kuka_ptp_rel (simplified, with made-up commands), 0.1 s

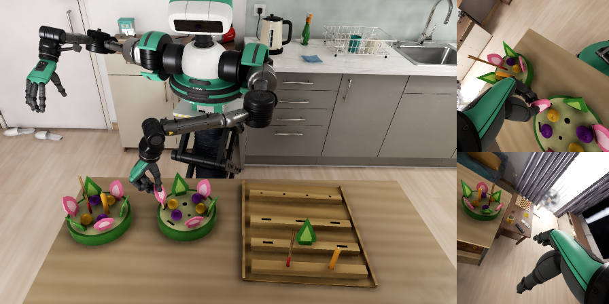R joints 101 107 -71 121 -88 75 -165, 392 -438 1092, 0 0 -100, 100 0 0, 96, tips 15 -12 123, 21 106 124, 4 106 125, -13 107 122, -28 104 102. L joints 96 16 -88 68 96 -79 -35, 549 11 944, -2 39 -92, -7 92 39, 0, tips 15 -39 125, 24 -55 125, 7 -53 125, -10 -42 57, -22 -41 52. Torso joints 245. Base. Camera 1191 392 1630, -78 -19 -60, -26 96 3

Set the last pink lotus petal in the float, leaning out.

R: PTP_REL {A1 -0.02, A2 -0.02, A3 -0.02, A4 -0.05, A5 0.00, A6 -0.02, A7 -0.02}
L: PTP_REL {A1 -0.21, A2 -0.22, A3 -0.07, A4 -0.48, A5 0.01, A6 -0.10, A7 -0.56}
